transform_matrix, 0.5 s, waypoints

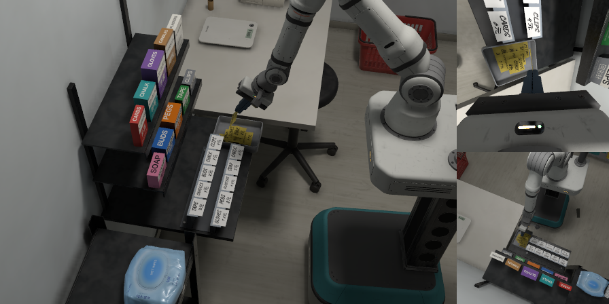R 570 -105 132, 51 -9 -85, 85 -11 52, 0. Camera 487 1201 1446, 6 -65 -76, -100 -9 0
matrix: 0.138 0.848 0.512 0.570 0.990 -0.110 -0.085 -0.105 -0.016 0.519 -0.855 0.132; gripper: 0.000

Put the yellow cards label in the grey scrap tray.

matrix: 0.114 0.991 0.073 0.567 0.994 -0.113 -0.012 -0.154 -0.004 0.074 -0.997 0.059
